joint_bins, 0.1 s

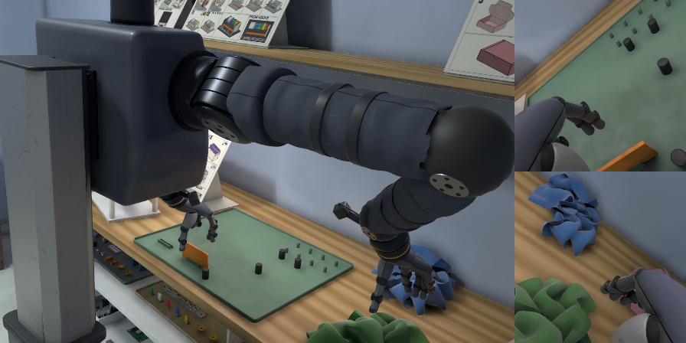R joints 51 95 -96 129 13 -42 88, 359 -403 152, 0 0 -100, 98 -19 0, 96, tips 15 -12 123, 21 106 124, 4 106 125, -13 107 122, -28 104 102. L joints 57 43 -117 128 0 -79 106, 342 128 75, 0 0 -100, -100 8 0, 79, tips 15 0 124, 24 -93 126, 6 -95 125, -10 -40 66, -21 -39 60. Torso joints 830. Base. Camera -450 -694 653, 74 60 -31, 65 -76 8

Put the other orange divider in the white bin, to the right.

128 128 128 128 128 128 128 255 128 128 128 128 128 128 128 128 128 128 128 128 128 128 128 126 127 128 125 127 130 129 154 128 125 128 128 131 128 128 131 128 128 128 128 128 128 128 128 128 128 128
